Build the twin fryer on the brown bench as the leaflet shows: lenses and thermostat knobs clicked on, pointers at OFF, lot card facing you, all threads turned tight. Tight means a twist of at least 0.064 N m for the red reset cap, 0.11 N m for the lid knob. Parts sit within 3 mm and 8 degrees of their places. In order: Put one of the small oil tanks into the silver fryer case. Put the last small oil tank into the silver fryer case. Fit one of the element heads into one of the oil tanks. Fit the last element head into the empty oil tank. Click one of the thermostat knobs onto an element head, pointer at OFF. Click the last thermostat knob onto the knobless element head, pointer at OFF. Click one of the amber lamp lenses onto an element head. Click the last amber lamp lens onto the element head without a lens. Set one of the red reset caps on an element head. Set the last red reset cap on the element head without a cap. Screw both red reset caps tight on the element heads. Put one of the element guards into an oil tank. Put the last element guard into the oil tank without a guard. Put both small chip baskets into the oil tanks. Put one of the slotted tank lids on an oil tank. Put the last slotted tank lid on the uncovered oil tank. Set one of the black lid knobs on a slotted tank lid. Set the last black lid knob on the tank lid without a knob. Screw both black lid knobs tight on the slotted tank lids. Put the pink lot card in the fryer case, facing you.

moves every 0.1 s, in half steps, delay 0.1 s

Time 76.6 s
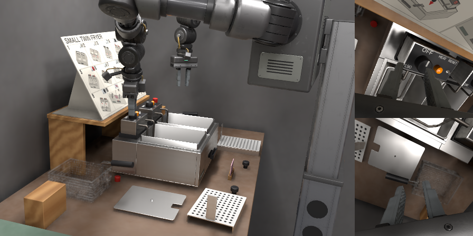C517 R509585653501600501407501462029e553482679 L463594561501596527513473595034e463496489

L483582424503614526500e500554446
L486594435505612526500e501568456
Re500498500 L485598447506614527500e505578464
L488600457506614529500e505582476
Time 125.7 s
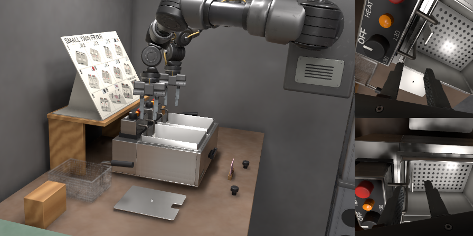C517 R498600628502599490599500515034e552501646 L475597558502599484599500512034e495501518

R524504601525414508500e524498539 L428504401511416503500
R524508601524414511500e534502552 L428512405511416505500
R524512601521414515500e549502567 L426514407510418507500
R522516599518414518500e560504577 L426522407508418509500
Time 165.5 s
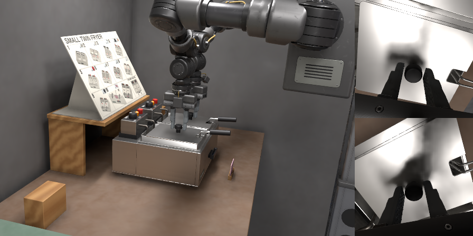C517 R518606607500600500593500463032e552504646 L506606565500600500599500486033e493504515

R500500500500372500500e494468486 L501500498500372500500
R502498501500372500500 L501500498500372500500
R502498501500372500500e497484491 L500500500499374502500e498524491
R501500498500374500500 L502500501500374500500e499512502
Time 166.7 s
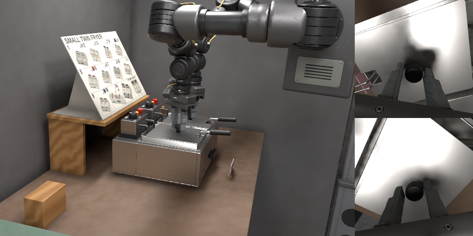C517 R518606607500600500433500574032e550498642 L506606565500600500418500557033e492512512

R502500501500372500500 L500500500500372500500e500502500
R500500500500372500500e501502502 L500500500500372500500e501498498
R501500498500384500500 L501500498500384500500
R501500498500398500500 L500500500500400500500
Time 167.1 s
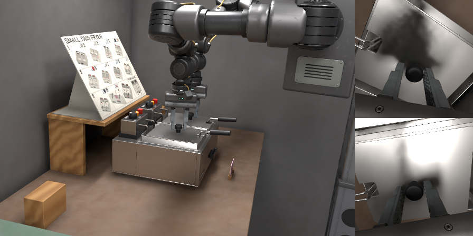C517 R518606607500600500400500498032e550498642 L506606565500600500403500476033e492512512

R500500500500434500500 L500500500500434500500
R500500500500470500500 L500500500500470500500
hold
hold
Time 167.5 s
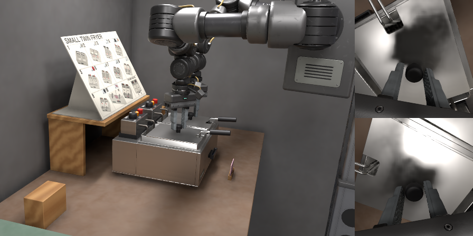C517 R518606607500600500408500461032e550496641 L506606565500600500419500441033e492514512

hold
R500498500500500500490 L500500500500500500490
hold
hold
hold
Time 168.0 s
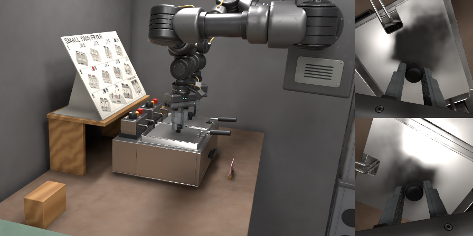C517 R518606607500600500408500460031e550496641 L506606565500600500419500441026e492514512

hold
L500500500500500500496
R500500500500514500496 L500500500500512500500e500492500
R500500500500544500500 L500500500500544500500
R500500500500578500500 L500500500500578500500
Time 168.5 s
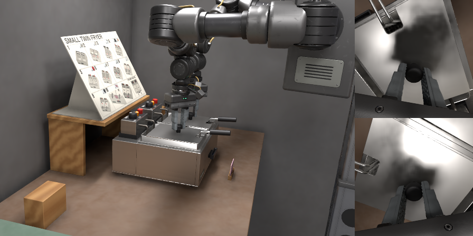C517 R518606607500600500406500466025e550497642 L506606565500600500416500445026e492513512

R500500500500604500500 L500500500500604500500e502474509
R500500500500620500500 L500500500500620500500
R500500500500628500500 L502500501500628500500
R500500500500628500500 L502500501500628500500
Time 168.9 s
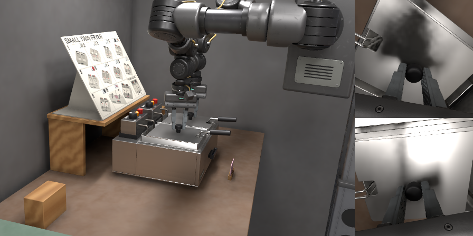C517 R518606607500600500403500525025e551501644 L506606565500600500400500502026e492509513

R500500500500628500500 L500500500500628500500e506466514
R500500500499626502500 L500500500500626500500
R501500498499628502500 L500500500498628499500
R500502500500630500500 L502500501500630500500
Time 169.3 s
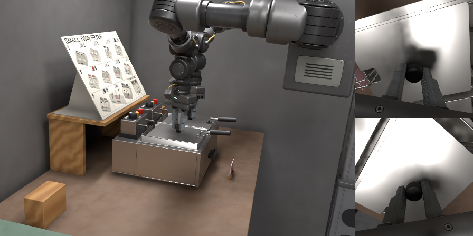C517 R518606607500600500464500593025e552508648 L506606565500600500444500583026e494503516

R500502500500630500500 L500500500500630500500
R500502500500628500500 L500500500500628500500e511468518
R500502500500628500500e503508503 L500500500500628500500
R500502500498628499500e500500500 L500500500500628500500e506484508
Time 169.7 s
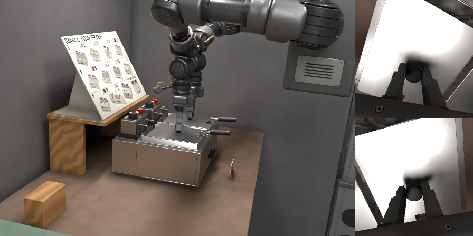C517 R518606607500600500548500588025e553513649 L506606565500600500527500596026e495497519

R498502499500628500500e502496501 L500500500500628500500e500498500
R498502499500628500500e502500501 L500500500500626500500e499502498
R498502499500628500500 L500500500500628500500e500500500
R498502499500626500500e502496501 L500500500500628500500e500498500
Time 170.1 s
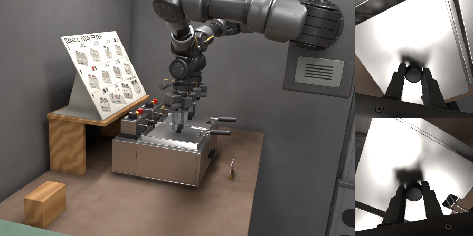C517 R518606607500600500598500522025e553513649 L506606565500600500590500543026e496497520

R498502499499628502500 L500500500500628500500e500500500
R498502499499628502500e498494499 L500500500500628500500e500498500
R500502500500628500500 L500500500500628500500e499502498
R500502500500628500500e500498500 L500500500500628500500e500496500
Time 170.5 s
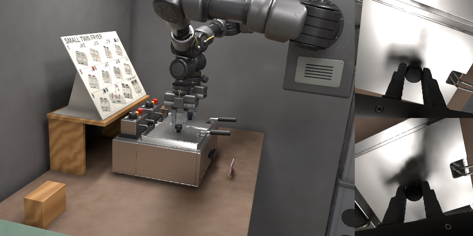C517 R517606607500600500580500441025e553512649 L506606565500600500592500460026e496496520

R500502500500630500500e502500501 L500500500500628500500e499500498
R498502499500624500500 L500500500500624500500e500498500
R498502499500610500500 L500500500500610500500
R498502501500584500500 L500500500500584500500
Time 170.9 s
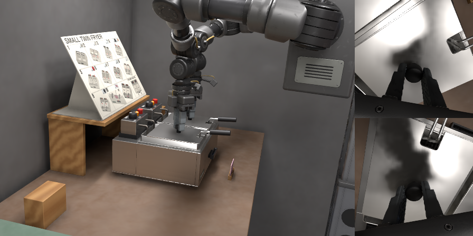C517 R517606607500600500510500400025e553514649 L506606565500600500532500405026e496496520

R499502502499548502500 L500500500500550500500
R500502500499518502500
hold
hold
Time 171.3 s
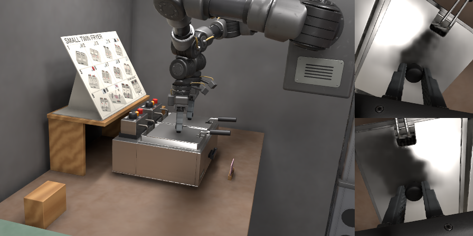C517 R517606607499600500480500402025e554515649 L506606565500600500503500400026e496495521

R500502500500500500510 L500500500500500500510
R500502500500500500507 L500500500500500500507
hold
hold
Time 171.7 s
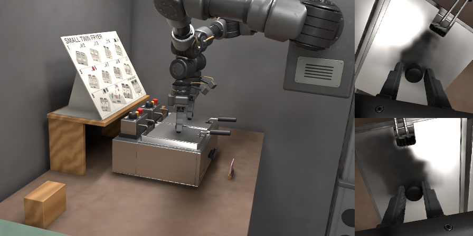C517 R517607607500600500480500402032e554516649 L506606565500600500503500400033e497495521

R500498500500496500500 L500500500500496500500
R500498500500472500500 L500498500500472500500
R500498500500440500500 L501498498500440500500
R501500498500406500500e494476494 L501500498500406500500
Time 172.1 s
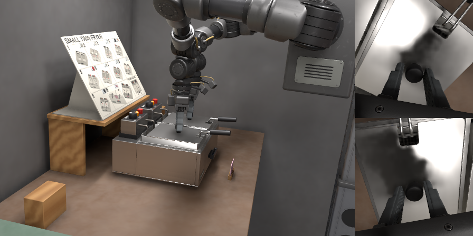C517 R517607607500600500497500400032e554515649 L506606565500600500520500402033e496496520

R501500498500384500500 L500502500500386500500
R500500500500374500500 L500502500500374500500
R500498500500372500500 L500500500500372500500
R500498500500372500500e490466491 L502500501500372500500
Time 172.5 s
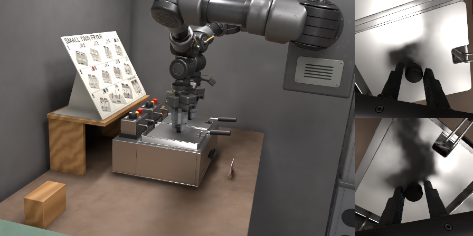C517 R517607607500600500569500428032e553510648 L506606565500600500584500446033e494502517

R500498500500370500500 L502500501500372500500
R500500500502372501500 L501500498500372500500e495522488
R500500500502372501500 L501500498500372500500
R500498500500372500500 L500500500500372500500
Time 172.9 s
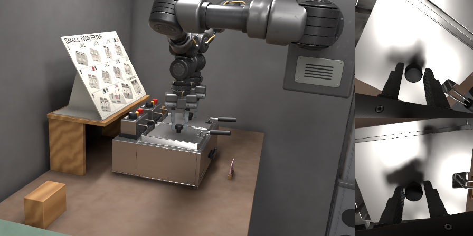C517 R517606607499600500600500507032e551504645 L506606565500600500596500529033e493506514

R502500499500374500500 L502500501500374500500
R500498500500372500500e493468483 L500500500499372502500
R500500500500372500500 L500500500498372499500e499518496
R498498499500372500500e497484491 L500500500500372500500e500504500
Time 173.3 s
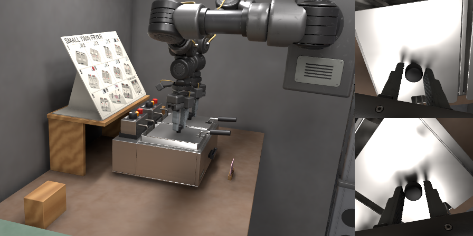C517 R517606607500600500561500579032e550498642 L506606565500600500542500591033e492512512

R502500499500372500500e500500500 L500500500500372500500
R500498500500372500500e499500502 L501498502500372500500e499496504
R501500502500372500500e501502502 L502502501498370499500
R500500500500372500500 L500500500498372499500e501492502
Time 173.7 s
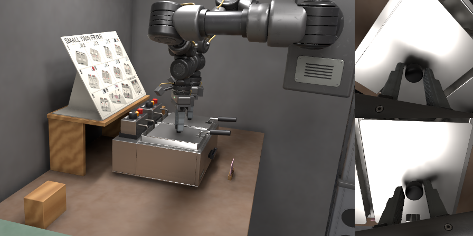C517 R517606607500600500480500598032e550498642 L506606565500600500458500591033e492512512

R500498500500372500500e500498500 L501500498500372500500
R498498499500370500500e500498500 L500498500500372500500e500494500
R501502498500372500500e502510507 L502502499500372500500e499500502
R500500500500372500500 L499498502500372500500e500498500
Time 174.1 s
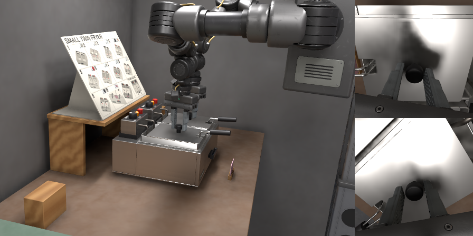C517 R517606607500600500413500549032e550498642 L506606565500600500404500529033e492512512

R502500501500372500500e501502502 L502500501500372500500e501498504
R500498500500382500500 L500500500500382500500
R501500498500400500500 L501500498500400500500
R498498499500434500500 L500500500500434500500
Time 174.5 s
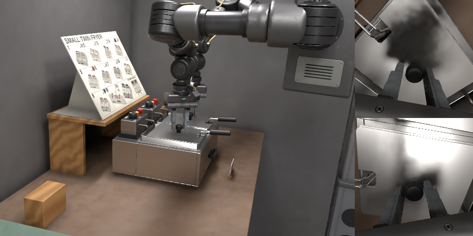C517 R517606607500600500402500481032e550498642 L506606566500600500409500459033e492512512

R500500500500468500500 L500500500500468500500
R500500500
hold
hold
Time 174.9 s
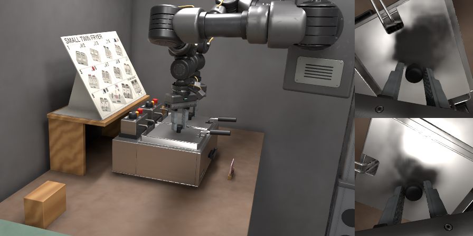C517 R517606607500600500408500460032e549496641 L506606566500600500420500441033e492514512

R500500500500500500490 L501500498500500500490
hold
hold
hold
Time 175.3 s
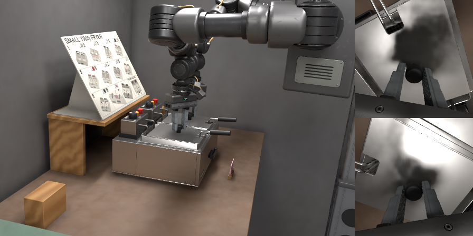C517 R517606607500600500408500460026e549496641 L506606565500600500420500441026e492514511

R500500500500514500500 L502500501500514500500
R500500500500544500500 L502500501500544500500e501486504
R500500500500578500496 L500500500500578500496
R502500501500604500500 L500500500500604500500
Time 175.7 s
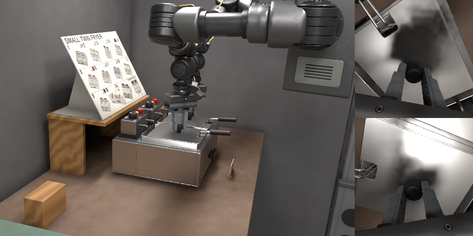C517 R517606607500600500403500477025e549497641 L506606565500600500410500456026e492513512

R502500501500620500500 L500500500500620500500e502470513
R500500500500626500500 L500500500500626500500
R501500498500630500500 L500500500500630500500
R502500499500628500500 L500500500500628500500
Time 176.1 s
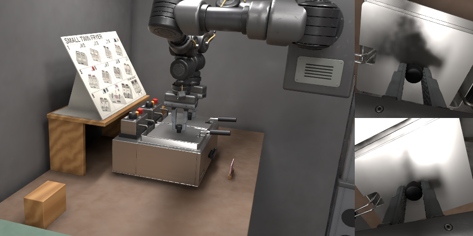C517 R517606607500600500415500553025e551502644 L506606565500600500406500533026e492508514

R502500501500630500500 L500500500500628500500e506468514
R500500500500628500500 L500500500500628500500
R500500500500628500500 L500500500500630500500
R500500500500630500500 L500500500500630500500
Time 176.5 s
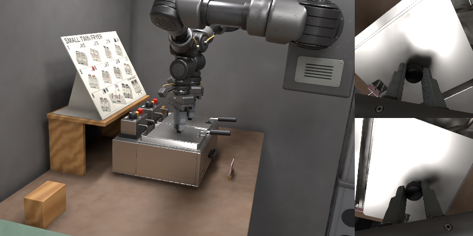C517 R517606607500600500485500599025e552508647 L506606565500600500463500593026e494503516

R500500500500628500500e508524509 L500500500500628500500e511466518
R500500500500630500500e503510503 L500500500500628500500e509476513
R502500499500628500500e502498501 L501500498500628500500e506486508
R502500499500628500500 L501500498502628501500e499498498
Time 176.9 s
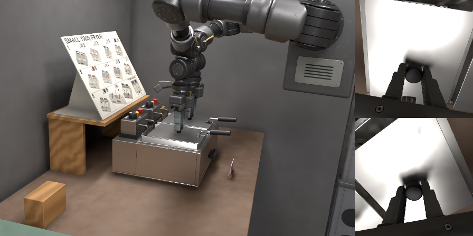C517 R517606607500600500573500568025e553512649 L506607565500600500555500583026e496497519

R501500498500628500500e500500500 L500500500502628501500e500498500
R500500500500628500500 L500500500500628500500e500500500
R500500500500628500500e501494498 L500500500500628500500e502496501
R500500500500628500500 L498500499500628500500e497502495
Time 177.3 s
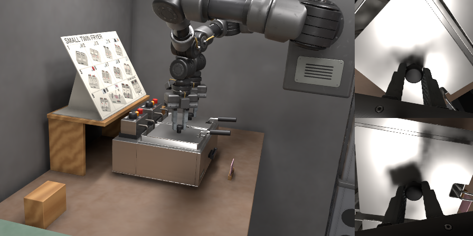C517 R517606607500600500599500490025e554513649 L506607565500600500599500513026e496497520

R500500500500630500500e497496497 L498500499500630500500
R500500500500628500500e500500500 L500500500500628500500e499500498
R502500501500628500500e500498500 L500500500500628500500e500500500
R502500501500628500500e500498500 L501500498501628498500e496506493
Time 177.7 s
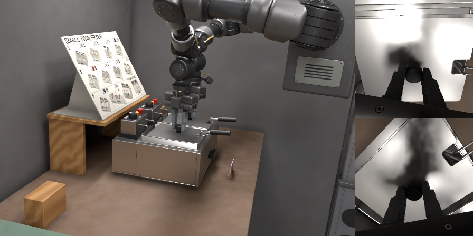C517 R517606607500600500557500418025e553513649 L506607565500600500575500433026e496497520

R502500501500624500500 L500500500501624498500
R500500500500612500500 L501500498500610500500
R500500500500586500500 L500500500500584500500
R500500500500548500500 L500500500500548500500
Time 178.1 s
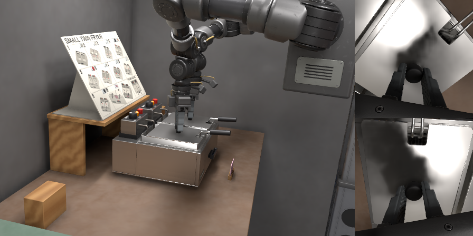C517 R517606607500600500487500401025e554515649 L506607565500600500510500401026e496495521

L500500500500518500500
R500500500500502500500
hold
R500500500500500500510 L500500500500500500510
